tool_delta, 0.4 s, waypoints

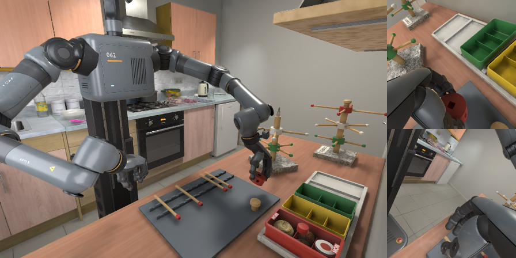R -195 357 561, 4 98 21, 40 -21 89, 22, tips 17 27 123, 25 66 125, 6 66 124, -13 40 66. L 245 386 648, -17 93 -31, -81 -31 -50, 46, tips 16 -15 123, 26 -77 125, 6 -78 124, -13 -42 57. Base. Camera 474, 0 30 95, 100 0 0

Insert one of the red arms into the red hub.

R418530553500488538501t500500500i500501500m500499500r500500500 L489531474484489462486t505459487i498523495m500522493r500501500 B500500500
